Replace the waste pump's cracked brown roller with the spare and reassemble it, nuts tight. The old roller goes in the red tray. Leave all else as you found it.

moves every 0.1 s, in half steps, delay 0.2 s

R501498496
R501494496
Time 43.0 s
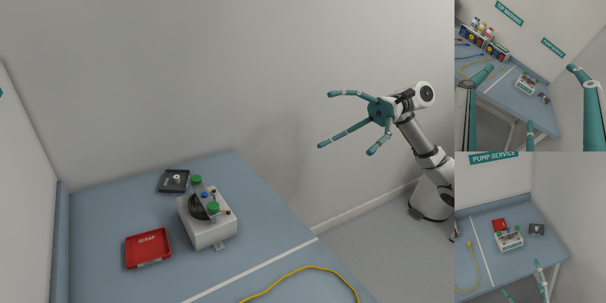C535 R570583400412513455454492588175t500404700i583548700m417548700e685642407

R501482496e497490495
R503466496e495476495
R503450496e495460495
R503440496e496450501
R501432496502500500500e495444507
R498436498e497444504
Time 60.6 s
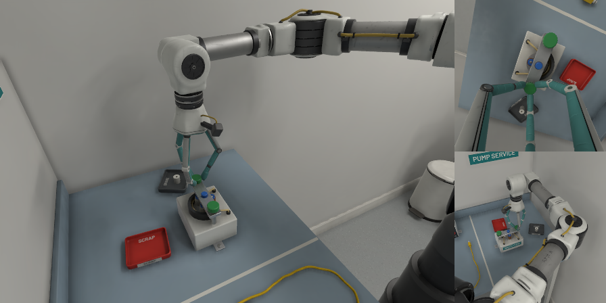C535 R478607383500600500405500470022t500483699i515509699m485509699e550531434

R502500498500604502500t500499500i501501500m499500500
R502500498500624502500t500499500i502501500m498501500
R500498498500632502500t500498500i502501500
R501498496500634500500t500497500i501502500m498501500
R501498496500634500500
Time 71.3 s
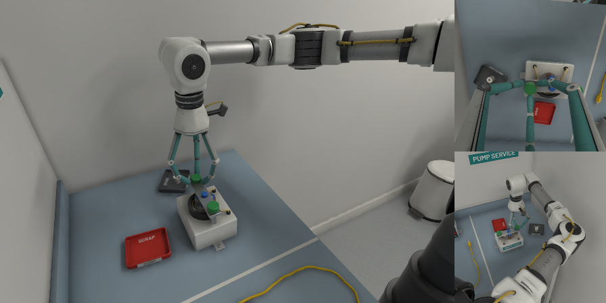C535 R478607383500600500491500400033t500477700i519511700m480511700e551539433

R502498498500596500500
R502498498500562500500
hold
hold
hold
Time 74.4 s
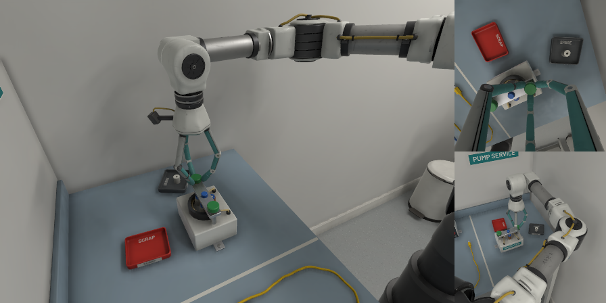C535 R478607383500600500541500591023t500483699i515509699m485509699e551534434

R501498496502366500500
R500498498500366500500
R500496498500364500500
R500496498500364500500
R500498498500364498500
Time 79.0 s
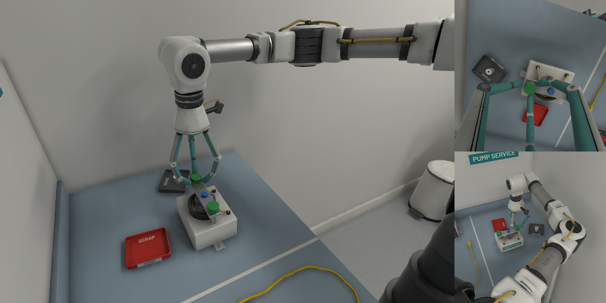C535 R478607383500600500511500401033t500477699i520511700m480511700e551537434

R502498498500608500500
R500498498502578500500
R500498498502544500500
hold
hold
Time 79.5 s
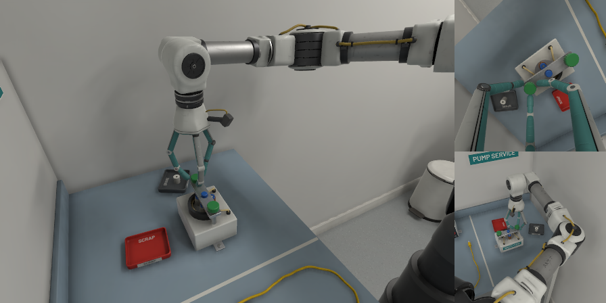C535 R478607383500600500433500426033t500477699i520511700m480511700e551540433

hold
R503498496500500500500
Rt500503500i498499500m503498500
R503498496500496500500t500505500i496497500m504497500
R502498498500490500500t500505500m504497500
R500498498500478500500t500505500i496498500m505498500
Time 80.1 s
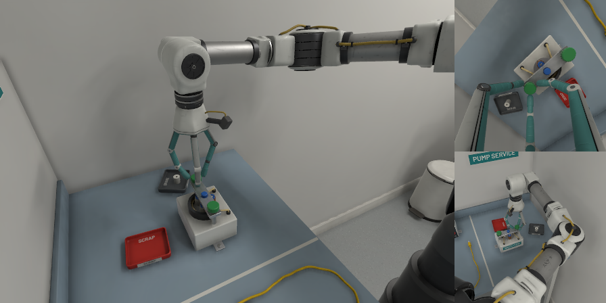C535 R478607383500600501427500431032t500478699i520511700m481511700e551540433

R500498498500462500500t500500499i495498500m501500500
R500498498500436500500t500503499i496498499m505498499
R501498496500414500500t500509497i490493496m511494496
R500498498500392500500t500511497i489492495m514493495
R501498496500378500500i489492495
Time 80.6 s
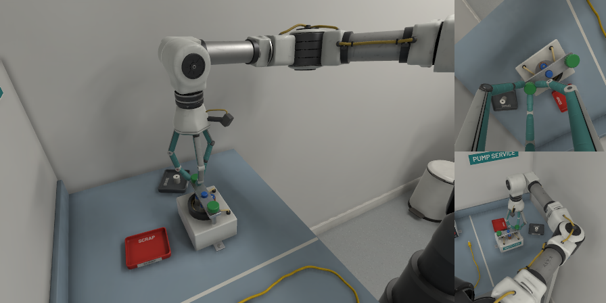C535 R478607383500600500443500418025t500481699i515510700m483509700e551540433

R501498496500368500500
R501498496502366500500
R501496496502364500500i489492496
R503496496500364500500
R503498496500364500500
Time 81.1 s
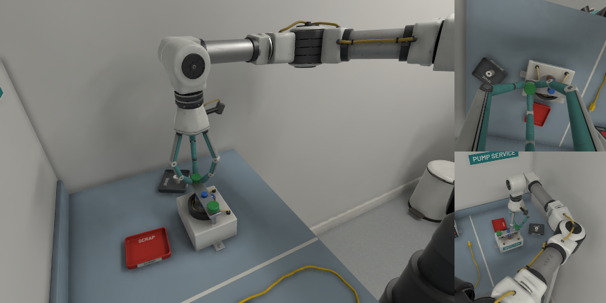C535 R478607383500600500525500403023t500482699i515509699m485508699e551538433

R502498498500366500500
R501496496500366500500
R501496496500366500500
R501498496502364500500
R503498496502364500500
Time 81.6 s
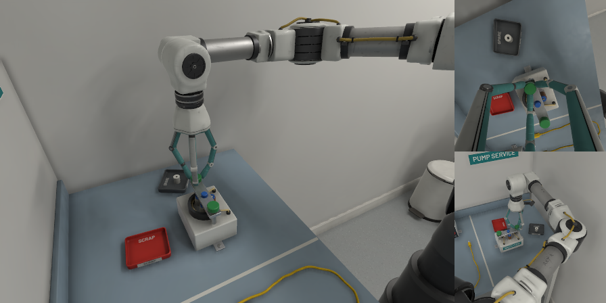C535 R478607383500600500595500468023t500482699i515509699m485508699e551536434

R503498496502364500500
R500498498500366500500
R500498498500366500500
R500496498500366500500
R501496496500364500500
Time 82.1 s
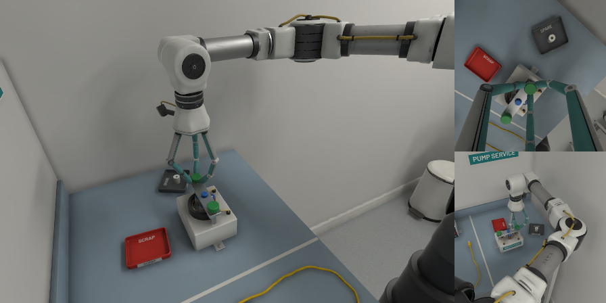C535 R478607383500600501579500561023t500482699i516509699m485509699e551534434

R501496496500364500500
R501498496500364500500i489491495
R503498496502364500500
R503498496502366500500
R503498496500366500500
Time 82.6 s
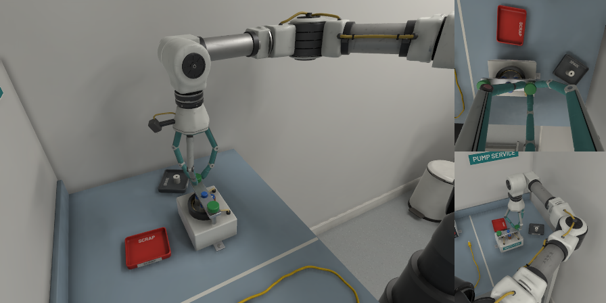C535 R478607383500600500492500600023t500483699i515509699m485509699e551533434

R500496498500366498500
R500496498500364498500
R501496496500364500500
R501498496500368500500
R503498496500382500500
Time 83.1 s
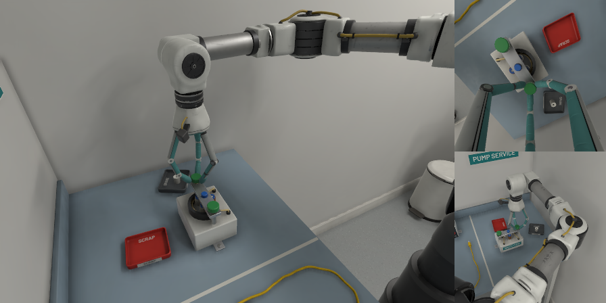C535 R478607383500600500418500557023t500483699i516509699m485509699e550532434

R503498496502404500500
R501496496502438500500
hold
R501498496500490500500
hold
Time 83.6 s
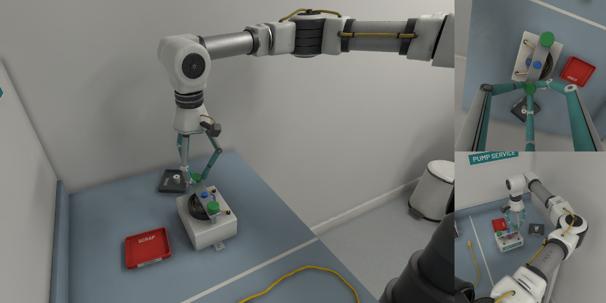C535 R478607383500600500404500472023t500482699i515508699m485509699e550531434

hold
hold
R502498498500518500500t500505499i495496498m506497498
R502498498500538500500t500501500i500500501m500500501
R503498496500574500500t500499500i501501500m499500500
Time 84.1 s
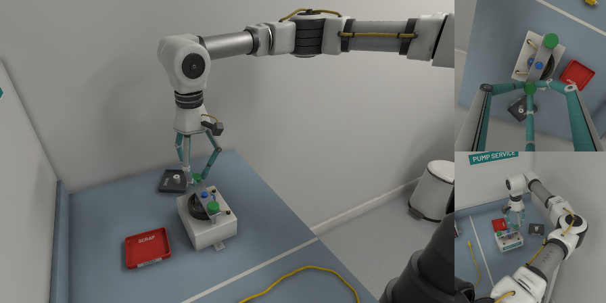C535 R478607383500600500405500468023t500482699i515508699m485509699e550531434

R501498496500604500500t500498500i501501500m498500500
R501498496500624500500t500498499i501501499m498500499
R500498498500630500500t500497500i502502500m498500500
R502498498500632502500t500498500
R502498498500634502500m498501500
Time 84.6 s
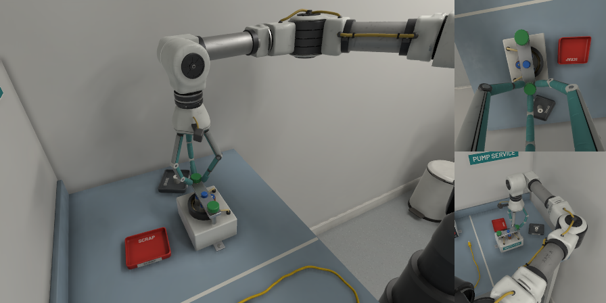C535 R478607382500600500405500530028t500480699i518509699m482510700e550531434

R502496498500634502500t500499500i501501500
R501496496500634500500
R501498496500634500500
R501498496500634500500
R502498498500634500500
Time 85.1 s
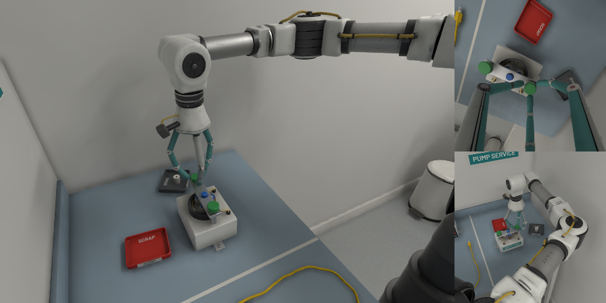C535 R478607383499600500462500593033t500477699i519511699m480511700e551532434

R502498498500632500500
R502498498500632500500
R501498496500634500500
R501498496500634500500
R501498496500634500500
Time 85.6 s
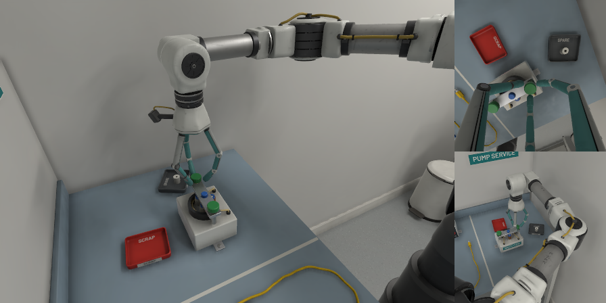C535 R478607383500600500563500577033t500477699i520511699m480511700e551533434

R502498498500634500500
R502498498502634500500
R502498498502634500500
R501498496500632500500
R501498496500632502500
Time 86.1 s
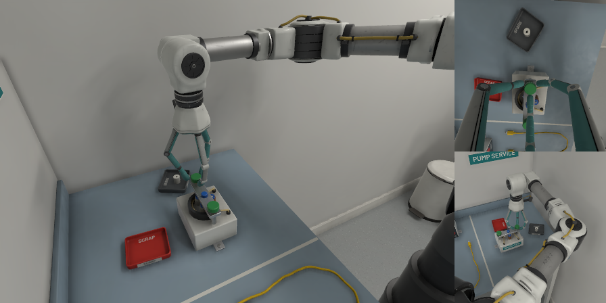C535 R478607383500600500600500490033t500477699i520511699m480511700e551535434

R502498498500634500500
R502498498500634500500
R503498496500634500500
R501498496500634500500
R501498496500634500500e501518496
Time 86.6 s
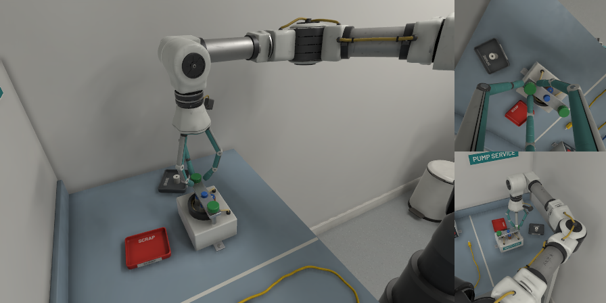C535 R478607383500600500548500412033t500477699i520511699m480511700e551536434

R500498498500634500500
R502498498500630500500
R500498498500616500500
R503496496500594500500
R501498496500560500500
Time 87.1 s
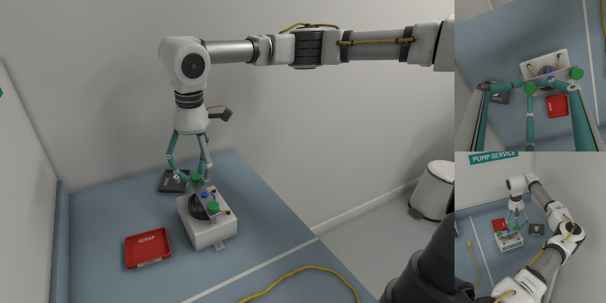C535 R478607383500600500455500411033t500477699i520511699m480511700e551539433

R502498498500530500500
hold
R502498498
hold
hold
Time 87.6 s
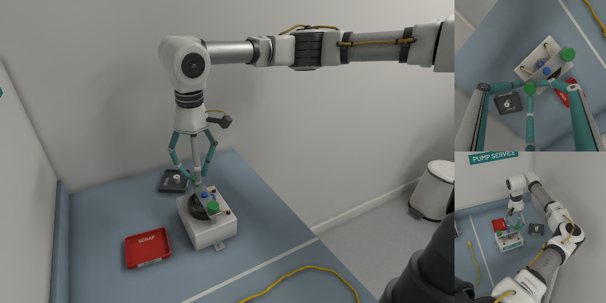C535 R478607383500600500427500432033t500477699i520511699m480511700e551540433

R501498496502496500500t500504500i496498500m505498500
R501498496502490500500
R500498498502476500500t500504500i496498500m505498500
R502498498500460500500t500504500i496498500m501499500
R502498498500434500500t500499500i500500501
R500498498500410500500t500504499i494496498m508496498
R501498496500386500500t500508497i489492495m515493495
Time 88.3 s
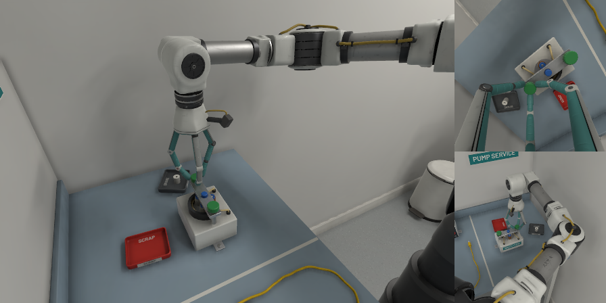C535 R478607383500600501433500426026t500481699i516510699m483509700e551540433

R501498496500370500500t500510497i488492495m514493495
R503496496500362500500
R503496496502358500500
R503496496502358500500
R501496496500358500500i489492496m513495495
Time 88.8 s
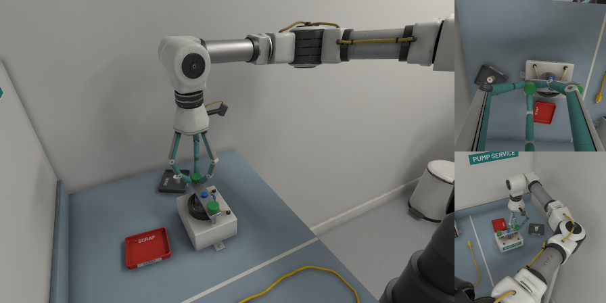C535 R478607383500600500510500401023t500482699i515510699m484507700e551538434

R500496498500358500500
R500496498500358500500
R502496498502358500500
R503496496502358500500
R503494496502358500500
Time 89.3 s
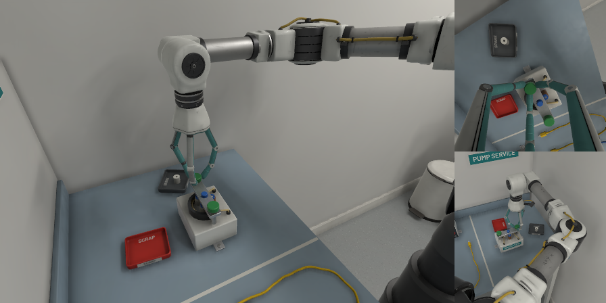C535 R478607383500600500591500458023t500482699i515510699m484508699e551536434

R501494496500358500500
R500492498500358500500
R500492498500360500500
R502494498500360500500
R503496496500362500500t500511496i485492494m514492495
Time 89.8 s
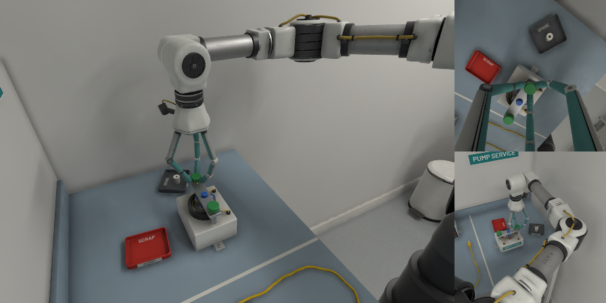C535 R478606383500600500582500557023t500482699i516509699m485509699e551534434

R501496496500376500500t500512496i483491493m515491494
R501498496502398500500t500513496i482491493m516490494
R501498496502436500500t500512496
R502498498500468500500
R502498498t500508498i488493496m511493496
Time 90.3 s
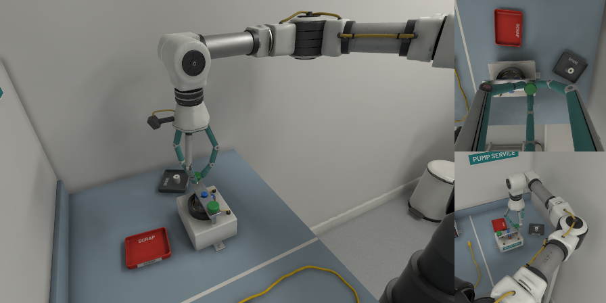C535 R478606383500600500502500600022t500483698i515509699m485508699e551532434

R502498498500498500500
hold
hold
R502482500
R503468510500504500500
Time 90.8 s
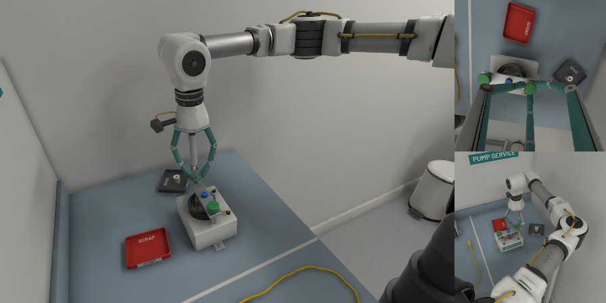C535 R478606383500600500488500599023t500482699i515509699m485508699e551532434

R504466539500514500500
R508482568500526500500
R511510591500538500500
R512536597500546500500
R510566584500548500500
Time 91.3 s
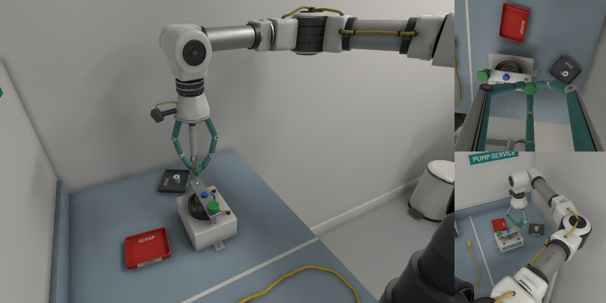C535 R478602388500600500495500600023t500482699i515509699m485508699e553530438

R506586568500550500500
R506602545500548500500
R504606529502546500500
R504598515502536500500
R503582507502526500500
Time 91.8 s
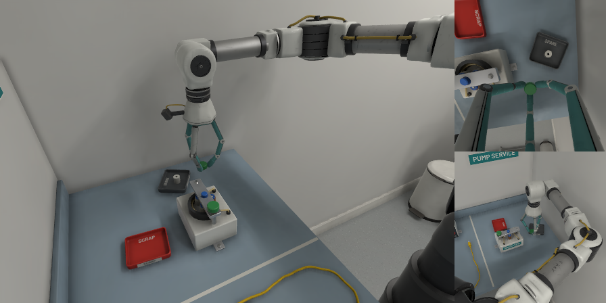C535 R480615405500600500529500596023t500482699i515509699m485508699e560537445

R502558498
R500540498
R503522496
hold
hold
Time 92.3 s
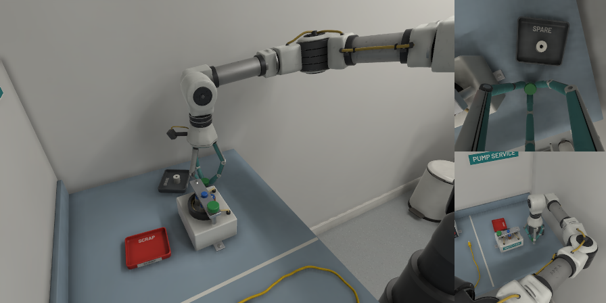C535 R480632408500600500546500589023t500482699i515509699m485508699e561545444

Ri487494495m512492496
Ri487494496m511493497
hold
Rt500504499i494497498m506497498
Rt500499500i500499500m501500500
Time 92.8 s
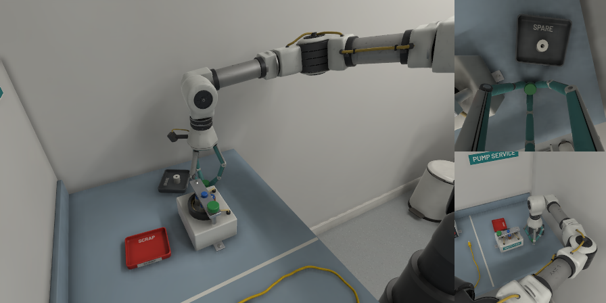C535 R481633407500600500546500589023t500482699i515510699m484508699e561545443

R500498498i501500500m499500500
Rt500498500i501501500m499501500
Rt500498500i502501500m498501500
Rt500497500i502501500
Rt500496500i505502500m496503500
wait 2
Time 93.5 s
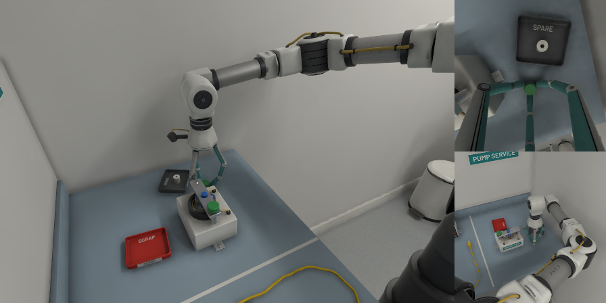C535 R480633408500600500546500589030t500478699i518511699m482510700e561545443

Rt500499501m499501500
R501490496
R501474496
R503448494500506500500
R503422492500514500500
R505404482500524500500
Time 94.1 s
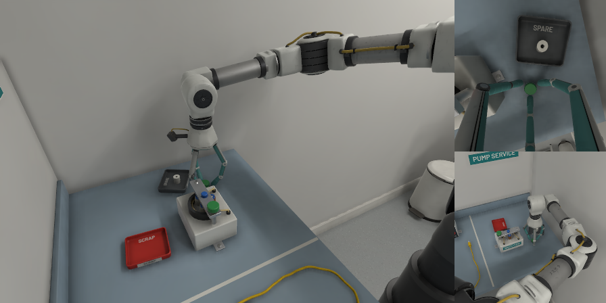C535 R480632407500600500546500589038t500475700i522513699m478512700e561545444

R507396469500534500500
R511398449500542500500
R516406432500546500500
R518420416500546498500
R520436404500546498500
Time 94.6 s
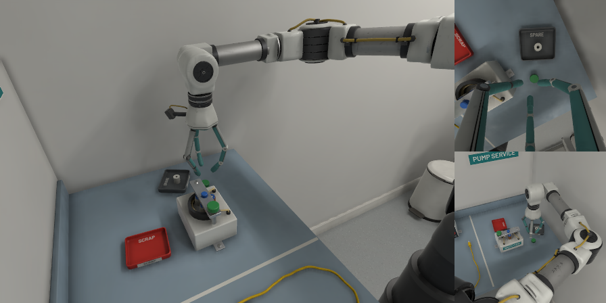C535 R481614403499600500561500579038t500475700i522513699m478512700e560537445

R522452392500546498500
R522466388500548500500
R523476384500548500500
R525486384500546500500
R522496388500544500500
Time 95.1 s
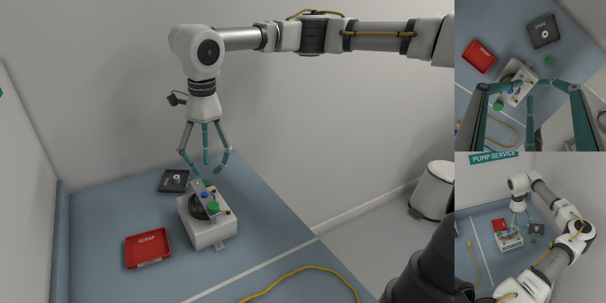C535 R485601383500600500584500554038t500475700i522513699m478512700e554532439

R521506396500540500500
R518520418500530500500
R511534449498520500500
R507540477
R503536492
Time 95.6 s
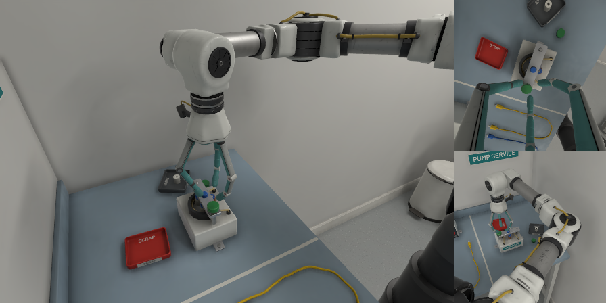C535 R489600363500600501596500528038t500475700i522513699m478512700e547533428

R503526496500508500500
R501514496500522500500
R501504496500542500500
R500498498500564500500
R502498498502572500500
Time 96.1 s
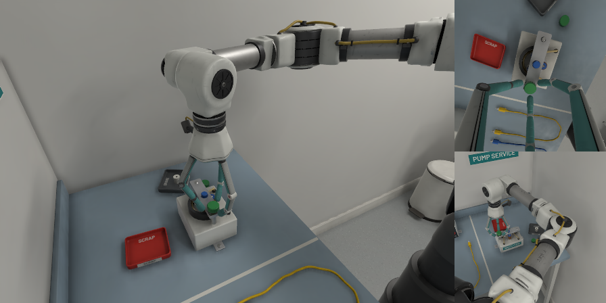C535 R490607358500600500598500520038t500475700i522513699m478512700e547537427

R502498498502566500500
R503498496500548500500
hold
R500498498
hold
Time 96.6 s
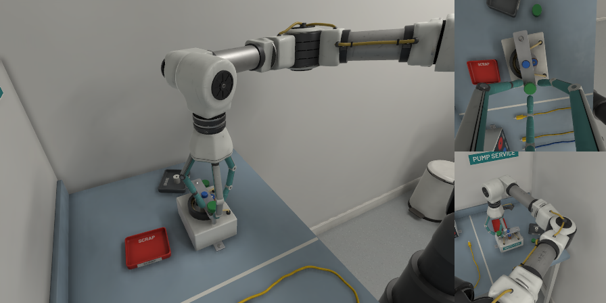C535 R490608358500600500596500474038t500475700i522513699m478512700e547538427

hold
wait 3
Rt500506500i496497500m505497500
R503498496502498500500
R503498496502494500500t500506500i496497500m505497500
R500498498500490500500t500506500i496498500m505497500
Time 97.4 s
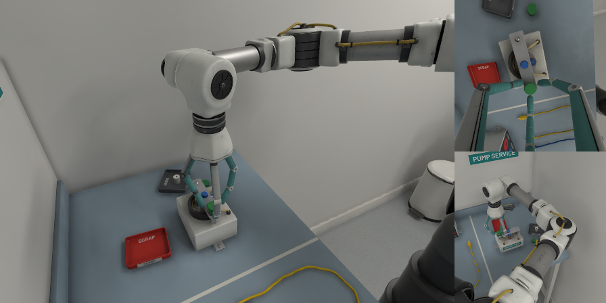C535 R490608358500600500595500470037t500475700i522513699m478512700e547538427

R500498498500480500500t500501500i496498500m505497500
R502498498500470500500i496498500m501500499
R502498498500452500500t500507498i494496498m507496497
R500498498500434500500t500513496i489492496m514493495
R501498496500410500500t500517494i484489493m520490493
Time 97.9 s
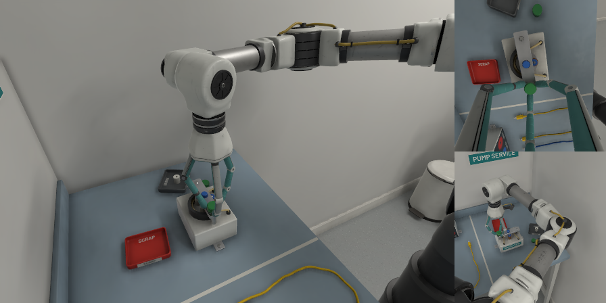C535 R490608359500600500598500479025t500481700i516510700m484508700e547538427

R503498496500390500500
R503498496500378500500
R502498498500372500500
R502498498500370500500i484489493
R502498498500370500500
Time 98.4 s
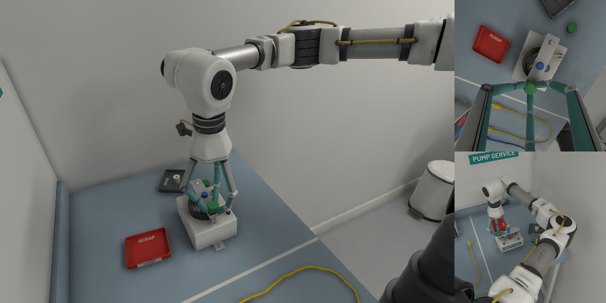C535 R490608358500600500590500543022t500483699i515509699m485508699e546536427

R502498498500370500500
R502498498500370500500
R500498498500370500500
R500498498500370500500
R500498498500370500500t500512496i486490494m516492494
